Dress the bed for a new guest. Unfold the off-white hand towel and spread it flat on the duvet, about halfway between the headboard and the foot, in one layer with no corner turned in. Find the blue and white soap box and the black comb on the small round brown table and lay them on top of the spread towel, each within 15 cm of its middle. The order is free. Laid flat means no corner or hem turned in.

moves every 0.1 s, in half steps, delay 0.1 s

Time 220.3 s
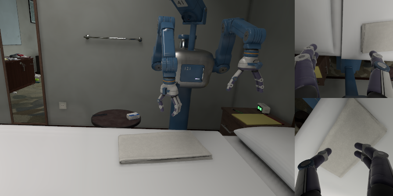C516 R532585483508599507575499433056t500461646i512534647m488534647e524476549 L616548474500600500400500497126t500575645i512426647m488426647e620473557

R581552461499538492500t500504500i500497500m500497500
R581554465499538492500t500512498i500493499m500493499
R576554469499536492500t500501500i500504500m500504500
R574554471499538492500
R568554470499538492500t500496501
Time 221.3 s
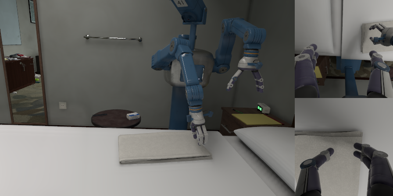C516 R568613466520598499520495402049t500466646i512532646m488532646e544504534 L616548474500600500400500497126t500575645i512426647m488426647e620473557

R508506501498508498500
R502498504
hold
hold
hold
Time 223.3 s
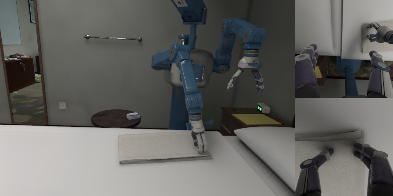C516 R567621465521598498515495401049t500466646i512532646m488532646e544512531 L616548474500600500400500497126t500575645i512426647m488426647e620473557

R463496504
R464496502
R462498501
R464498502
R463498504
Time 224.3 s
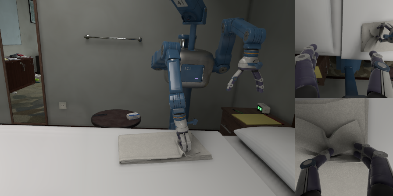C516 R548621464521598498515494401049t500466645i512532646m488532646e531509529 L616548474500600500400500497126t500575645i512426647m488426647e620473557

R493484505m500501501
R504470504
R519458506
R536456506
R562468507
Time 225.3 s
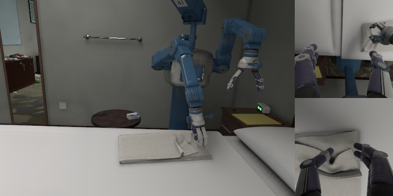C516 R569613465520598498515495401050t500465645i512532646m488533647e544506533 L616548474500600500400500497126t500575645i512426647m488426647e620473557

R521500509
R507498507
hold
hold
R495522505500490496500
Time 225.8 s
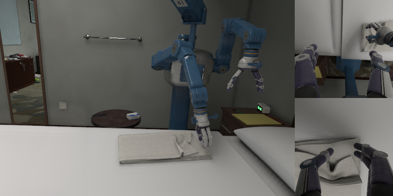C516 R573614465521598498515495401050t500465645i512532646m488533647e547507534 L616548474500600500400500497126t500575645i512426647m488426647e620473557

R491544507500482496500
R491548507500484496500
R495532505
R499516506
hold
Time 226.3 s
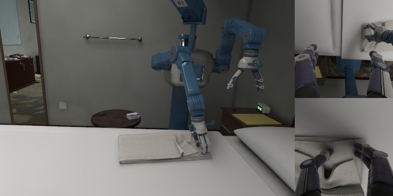C516 R571623465523597500524495403050t500465645i512532646m488533647e545514531 L616548473500600500400500497126t500575645i512426647m488426647e620473557

Rt500501500m500500499
hold
Rt500506500i500495500m500493499
R501498506498500500500t500512500i500489500m500488500
R501498506496500500500t500512500i500489500
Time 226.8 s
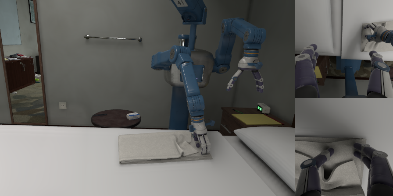C516 R571623465523597500523494403045t500468646i512530646m488531646e545514531 L616548474500600500400500497126t500575645i512426647m488426647e620473557

R501498508496500498500t500502500i500499500m500499500
R501498506496500498500t500510497i500493498m500492498
R501498506496500498500t500519493i500486496m500485496
R503498506496498500500t500525490i500481494m500480494
Ri500485495m500484495
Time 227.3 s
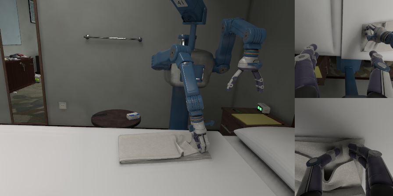C516 R571624466524597497523491403011t500487642i512515644m488516644e545513531 L616548474500600500400500497126t500575645i512426647m488426647e620473557

R501498506498500500500t500507498i500492499m500492498
Rt500500502i500498501m500497501
Rt500498502i500500501m500500501
Rt500497503i500501501m500500501
Rt500497502i500501501m500501501
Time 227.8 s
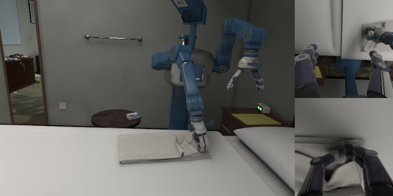C516 R571624466524597496523490403001t500492641i512510644m488511644e545512532 L616548474500600500400500497126t500575645i512426647m488426647e620473557

Rt500496502i500502501m500502501
Rt500497502i500502501
R501498506t500497502i500502501m500502501
R501504506496500498500
R501508506492500497500t500498501i500501501
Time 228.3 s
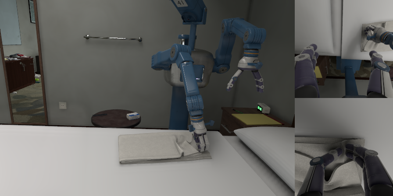C516 R571624466524597495523490403007t500488644i512512645m488512645e545512532 L616548474500600500400500497126t500575645i512426647m488426647e620473557

R501506506
hold
hold
Rt500501500i500499500m500500501
Rt500508497i500493498m500494499
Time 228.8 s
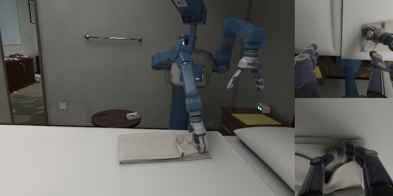C516 R571625466524597492523487404007t500488644i512512646m488512645e546512532 L616548474500600500400500497126t500575645i512426647m488426647e620473557

Rt500516493i500487495m500488496
Rt500520490i500483493m500484493
Rt500518490i500485493m500484493
hold
hold
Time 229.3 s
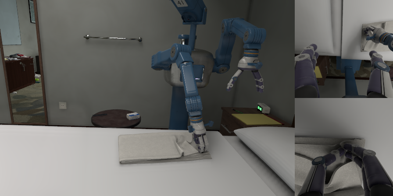C516 R571625466524597492523486404000t500494643i512508645m488509645e546512532 L616548474500600500400500497126t500575645i512426647m488426647e620473557

R501488506
R501474506
R497456506
R493444505502498500500
R485430504512488503500t500517490
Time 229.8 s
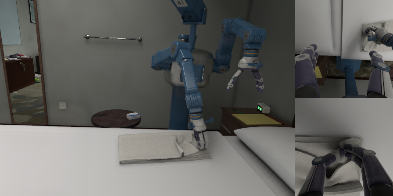C516 R571619466524597492523487404000t500494643i512507645m488508645e546508533 L616548474500600500400500497126t500575645i512426647m488426647e620473557

R478424501519478510500
R470428502512472514500
R466436502502472514500
R479460506497482508500
hold
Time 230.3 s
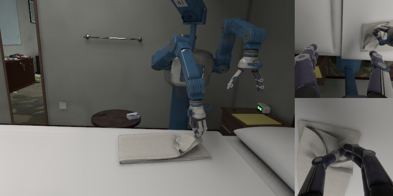C516 R564603465516599503542497409000t500494643i512507645m488508645e543502535 L616548474500600500400500497126t500575645i512426647m488426647e620473557

hold
R502500504
hold
hold
hold
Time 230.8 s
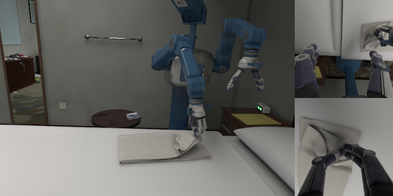C516 R564602465515599503543497410000t500494643i512507645m488508645e543501535 L616548474500600500400500497126t500575645i512426647m488426647e620473557

R486480502498492502500 L495504505500506502500t500488500i500512500m500512500
R468462498498484504500 L491512505497512506500
R446438494495476505500 L483518504497518510500t500489500i500511500m500511500
R430424492495470509500 L479524504497522512500t500493499i500510499m500510499
R422416493495466511500 L477528503494524513500t500494500i500511500m500511500
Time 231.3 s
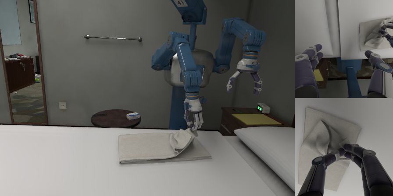C516 R556594464512599503554496416000t500494643i512507645m488508645e540497536 L613551473495600499400495506106t500562646i512439647m488439647e620473557

R420418497495466511500 L479528504494526513500t500494500i500511500m500511500
R418418498495464511500 L479528504492526513500t500494500i500512500m500512500
R420424499497464512500 L477528503493526511500t500493500i500512500m500512500
R420430497497464512500 L478528501493526511500t500492500i500512500m500512500
R420438495496464514500 L478528501492526513500t500491500i500512500m500512500
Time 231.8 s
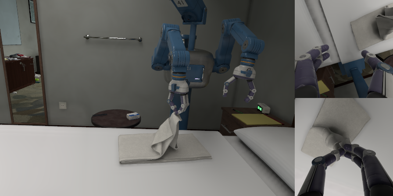C516 R535574462502600500577498437000t500494643i512507645m488507645e530486541 L607559473484599496405486529079t500553646i512457647m488457647e619474556

R422444495494462513500 L480530502490524513500t500491500i500505500m500505500
R422448495494462513500 L480530502488524513500t500491500i500505500m500505500
R422454493494464513500 L478530501489526511500t500491500
R425460491496464516500 L478530501489526511500t500500499i500501500m500501500
R427464491496464516500 L478532499487524511500t500494499i500507499m500507499
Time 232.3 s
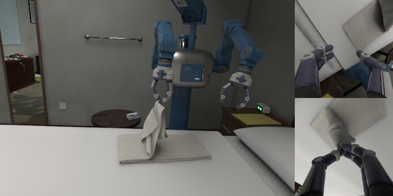C516 R515561459492600495593505465000t500494643i512507645m488507645e520481544 L602567472473596493416480551056t500539646i512466647m488466647e619476555

R427466491496466516500 L480532500487524511500t500495500i500501500m500501500
R424468493496466516500i500486494 L478534499487524511500t500495500
R424470493498464516500 L478536497485524508500t500496500i500501500m500501500
R424470495498464518500 L476538497485524508500t500499500i500499500m500499500
R426472497500466518500 L476536497485524508500
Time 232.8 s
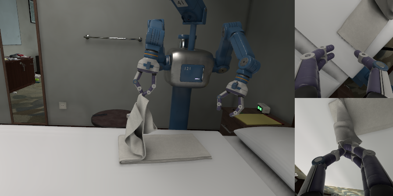C516 R495553455483598489598517495000t500494643i512507645m488507645e511481546 L596576470464592489431481569048t500534645i512468647m488468647e619479551

R424472499500466518500 L476538497485524508500
R421476501502466518500 L476540495485524508500
R419480501502466520500 L474542497485524508500
R418482498502468520500 L472542497483524508500
R413488500502468520500 L470544496483524508500
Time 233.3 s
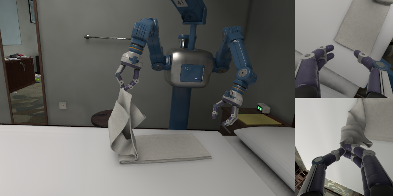C516 R475547453472594483591532525000t500494643i512507645m488507645e503481547 L590587468455588486448487585049t500534645i512468647m488468647e618485546

R407494499502468520500 L470546496483524508500
R405502499502468520500 L470548496483522508500
R402508498503470523500 L468548496483522508500
R395514500503470525500t500518490 L466550498481522508500
R391518503503470525500 L466552500481522508500
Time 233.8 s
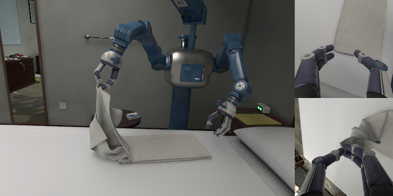C516 R450547451461589476573545551000t500494643i512507645m488507645e493485548 L582600466446583484468497595049t500534645i512468647m488468647e617495540

R390522507505472525500 L466552500481522508500
R394524512505474525500i500485493 L466550502481520508500
R412522514505478523500 L471544505483516506500
R438514515504484517500m500486493 L479530506487512505500
R468504514 L489514507492506503500
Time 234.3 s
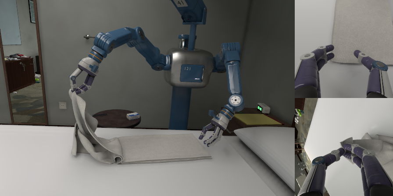C516 R425553451452582470550554568000t500494643i512507645m488507645e482494548 L574613465439577482484511598049t500534645i512468647m488468647e615506535

hold
R503498512
hold
hold
R503498512500500502500
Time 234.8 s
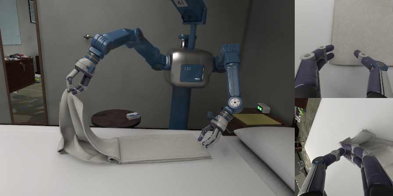C516 R422554451450581470547555569000t500494643i512507645m488507645e480495548 L573614465438576481485513598049t500534645i512468647m488468647e615508534

L499494506
hold
hold
L499496508
hold
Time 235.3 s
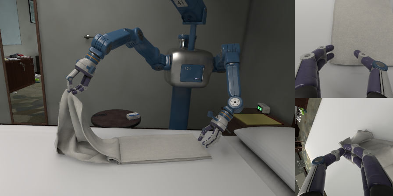C516 R422553451450581469547555569000t500494643i512507645m488507645e480495548 L573613465438576481485513598049t500534645i512468647m488468647e615508535

hold
hold
hold
hold
hold
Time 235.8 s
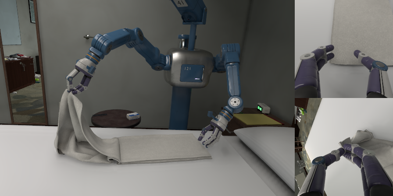C516 R422553451450581469547555569000t500494643i512507645m488507645e480495548 L573613465438576481485513598049t500534645i512468647m488468647e615508535

hold
hold
hold
hold
hold
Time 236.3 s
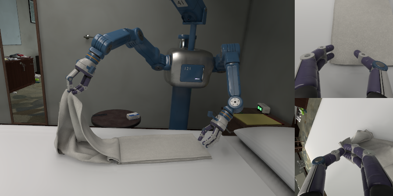C516 R422553451450581469547555569000t500494643i512507645m488507645e480495548 L573613465438576481485513598049t500534645i512468647m488468647e615508535

hold
L493524505t500501500i500498500m500498500
L489548505
R501500512 L489552507
L493536505
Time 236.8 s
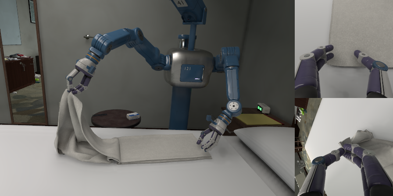C516 R422553451450581469547555569000t500494643i512507645m488507645e480495548 L572620465438576481485513598051t500535645i512466647m488466647e615512533

L497516508500500500500
hold
hold
hold
hold
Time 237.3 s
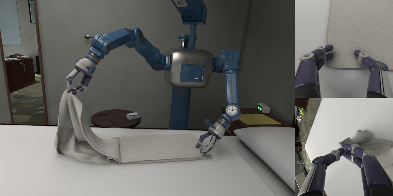C516 R422554451450581469547555569000t500494643i512507645m488507645e480495548 L571624465438576481485512598052t500535645i512466646m488466647e615517532

hold
L499498506496500500500t500493500i500507500m500507500
L499498506492500499500t500488500i500512500m500512500
L499498508490500499500t500488500i500512500m500512500
L499498508490500501500t500499500i500501500m500501500
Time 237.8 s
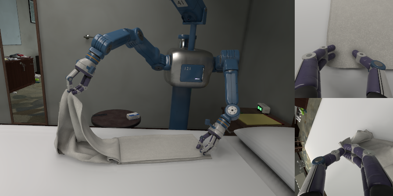C516 R422554451450581469547555569000t500494643i512507645m488507645e480495548 L572624465438576478485516598037t500527645i512474647m488473647e614516532

L499498508492500499500t500490497i500508498m500508498
L499498508492500499500t500481493i500515495m500515495
Lt500475490i500520494m500520494
Lt500483493
Lt500494499i500507499m500507499
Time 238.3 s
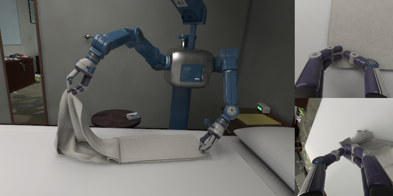C516 R422554451450581469547555569000t500494643i512507645m488507645e480495548 L572624465439575474485522596000t500504638i512491642m488491642e613515533

Lt500517508i500488505m500489505
Lt500518508m500488505
hold
L499498508
Lm500497501
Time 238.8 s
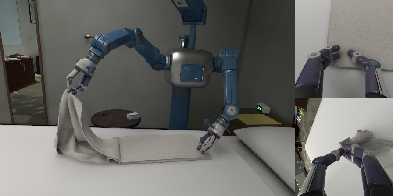C516 R422554451450581469547555569000t500494643i512507645m488507645e480495548 L572624465439575474485522597019t500519645i512482646m488483646e613515533

Lt500499500i500501500m500502500
L497502508494500499500t500496500i500504500m500505500
L497508508486500498500
L497508508486500498500t500496500i500504500m500505500
Lt500496500i500504500m500505500
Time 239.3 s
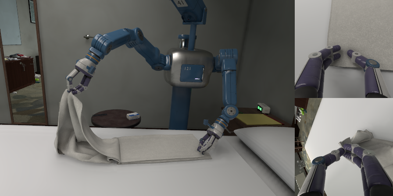C516 R422554451450581469547555569000t500494643i512507645m488507645e480495548 L572625465440574470485527595014t500516645i512485646m488485647e612515533

Lt500496500i500504500m500505500
Lt500496500i500504500m500506499
Lt500495500i500504500m500507499
Li500504500m500507499
Lt500495500i500504500m500507499
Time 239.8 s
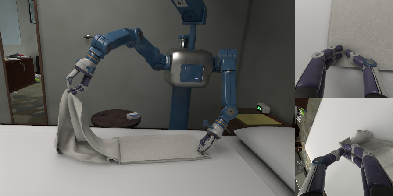C516 R422554451450581469547555569000t500494643i512507645m488507645e480495548 L572625465440573468485529595004t500511645i512490646m488489647e612515533

Lt500495500i500505500m500507499
Lt500495500i500505500m500508499
Lt500494500i500505500m500503499
Lt500494499i500505500
L497496506t500491496i500505498m500511496
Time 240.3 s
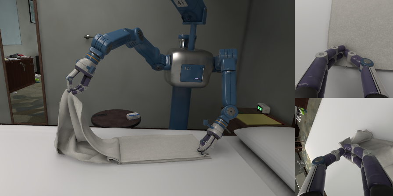C516 R422553451450581469547555569000t500494643i512507645m488507645e480495548 L572625465440573468486529595000t500507647i512496647m488490649e612515533

L497490506t500483490i500512494m500519492
L499482506t500475485i500518490m500526488
L501476508t500476485i500518490
L503462508m500524488
L503450506t500483489
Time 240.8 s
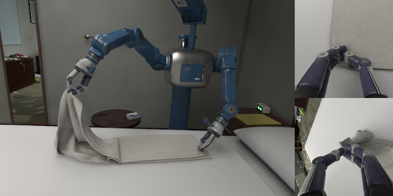C516 R422554451450581469547555569000t500494643i512507645m488507645e480495548 L572622465440574468485529595000t500498643i512499646m488503644e612513534

L505444507m500513493
L507446507
L505462507
L501482506
Lt500507502i500497501m500493502
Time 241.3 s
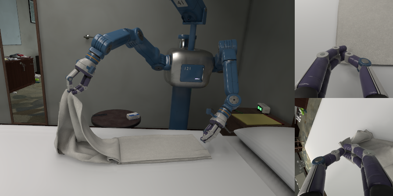C516 R422553451450581469547555569000t500494643i512507645m488507645e480495548 L574611465440574468485529595000t500498643i512499646m488503644e611503537

hold
Lt500506502i500497501m500493502
Lt500501500i500501499m500496501
Lt500503501i500500499m500495502
Lt500504501i500499500m500494502
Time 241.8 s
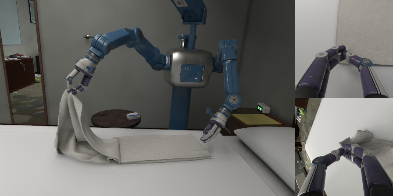C516 R422554451450581469547555569000t500494643i512507645m488507645e480495548 L574611465440573468485529595000t500501643i512497646m488501644e612503537

hold
Lt500504501i500500501
Lt500504501
Lt500507501i500498500m500492502
L497502508502502500500t500517503i500487502m500481504
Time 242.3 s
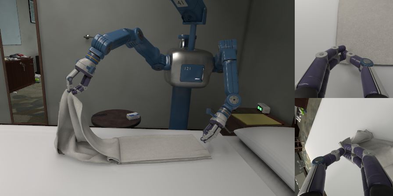C516 R422554451450581469547555569000t500494643i512507645m488507645e480495548 L574611465440574468485529595000t500501642i512497646m488501644e612503537

L495506507504502502500t500530503i500476502m500473504
L495510507506500503500t500534503i500472501m500468504
L495510505508500501500m500476500
L495512507510500501500t500509500m500486500
L495512507510500501500m500494499
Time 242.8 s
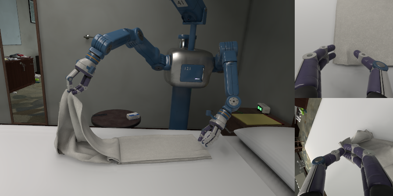C516 R422554451450581469547555569000t500494643i512507645m488507645e480495548 L573613465439575473486524596049t500535645i512469647m488469647e612505536

L495514507508500503500i500499500m500499500
L495512507508500503500t500499500
L495512507508500501500m500501500
L495510507508500501500t500498500i500501499
L495508507506500501500
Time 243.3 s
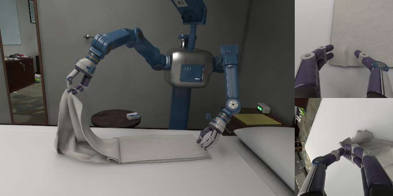C516 R422554451450581469547555569000t500494643i512507645m488507645e480495548 L572617465439576478485516598052t500535645i512467647m488466647e613510534

L495504505504500502500
Lm500501500
L499498508
L499496508
hold
L497504506
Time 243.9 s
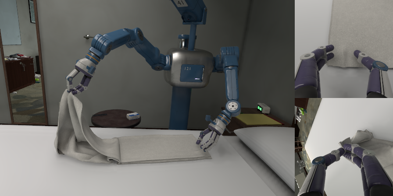C516 R422554451450581469547555569000t500494643i512507645m488507645e480495548 L571619465438576480485513598049t500534645i512468646m488467647e614512534

L497518506
L499528508
L499524508
L499512508
L499502506
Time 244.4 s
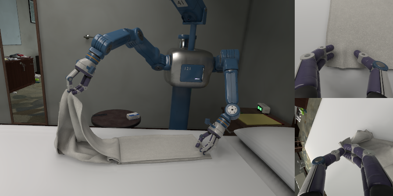C516 R422554451450581469547555569000t500494643i512507645m488507645e480495548 L571623465438576480485513598049t500534645i512468646m488467647e614516532

hold
Lm500501499
Lt500499501
L499498508498500500500t500490500i500510500m500511499
L499498508496500500500t500488500i500512500m500512500
L499500508492500499500t500488500i500511500m500511500
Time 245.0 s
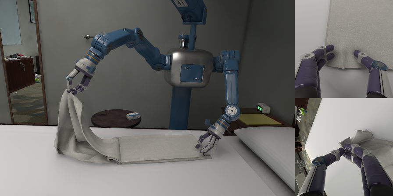C516 R422554451450581469547555569000t500494643i512507645m488507645e480495548 L571624465438576480485514598045t500532646i512470646m488470646e614516532

L499500508490502499500t500492498i500506499m500506499
L499498510492502499500t500483494i500512496m500513496
L497498510492500499500t500479491i500516494m500517494
Lt500486494i500512496m500512496
Lt500496500i500505500m500506499
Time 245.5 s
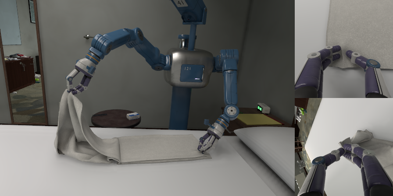C516 R422554451450581469547555569000t500494643i512507645m488507645e480495548 L571625465439575475486520597005t500509640i512488643m488487644e613515533

Lt500504503i500498502m500501501
Lt500505504i500496503m500499502
Lt500505504
Lt500504503i500497502m500498502
Lt500503502
hold
L499496510504500502500t500502501i500499501m500499501
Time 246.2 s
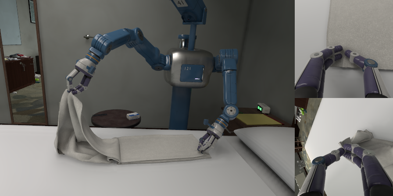C516 R422554451450581469547555569000t500494643i512507645m488507645e480495548 L571625466439575474485521597005t500511644i512489645m488489645e613515533

L496494514516500504500
L496494520520502504500
L497496524
L497496524504500500500
hold
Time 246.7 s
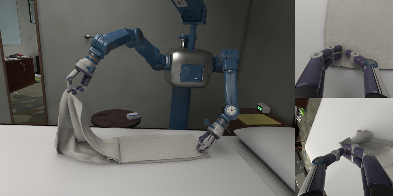C516 R422554451450581469547555569000t500494643i512507645m488507645e480495548 L571624468438576482485512598008t500513645i512487646m488486647e614515533

hold
Lm500501500
Lt500501501
L499498508
L499496508i500499500
L499488508t500506501i500494501m500495500
